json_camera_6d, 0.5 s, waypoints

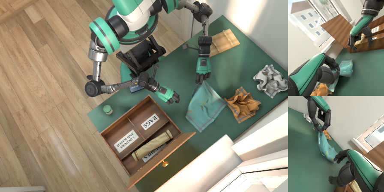R 157 13 1366, 34 42 84, 83 28 -48, 50, tips 15 14 124, 24 80 126, 6 80 125, -10 40 66, -21 39 60. L 306 -83 1341, 7 70 71, 15 -71 68, 0, tips 16 -44 121, 23 -54 124, 5 -54 124, -10 -43 56, -22 -42 51. Base. Camera 2203, -12 -33 -93
{"right": {"position": [0.157, 0.013, 1.366], "rotation": [0.442, -0.861, 0.252, 0.828, 0.284, -0.483], "gripper": 0.050, "thumb": [0.015, 0.014, 0.124], "index": [0.024, 0.080, 0.126], "middle": [0.006, 0.080, 0.125], "ring": [-0.010, 0.040, 0.066], "little": [-0.021, 0.039, 0.060]}, "left": {"position": [0.306, -0.083, 1.341], "rotation": [-0.986, -0.060, 0.159, 0.153, -0.715, 0.683], "gripper": 0.000, "thumb": [0.016, -0.044, 0.121], "index": [0.023, -0.054, 0.124], "middle": [0.005, -0.054, 0.124], "ring": [-0.010, -0.043, 0.056], "little": [-0.022, -0.042, 0.051]}, "base": [0.000, 0.000, 0.000]}

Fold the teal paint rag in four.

{"right": {"position": [0.149, 0.003, 1.370], "rotation": [0.402, -0.875, 0.268, 0.843, 0.240, -0.482], "gripper": 0.050, "thumb": [0.015, 0.014, 0.124], "index": [0.023, 0.079, 0.126], "middle": [0.006, 0.080, 0.125], "ring": [-0.010, 0.040, 0.067], "little": [-0.022, 0.039, 0.060]}, "left": {"position": [0.297, -0.100, 1.340], "rotation": [-0.981, -0.093, 0.168, 0.183, -0.708, 0.682], "gripper": 0.000, "thumb": [0.016, -0.049, 0.119], "index": [0.023, -0.051, 0.123], "middle": [0.006, -0.051, 0.122], "ring": [-0.011, -0.043, 0.056], "little": [-0.021, -0.041, 0.051]}, "base": [0.000, 0.000, 0.000]}
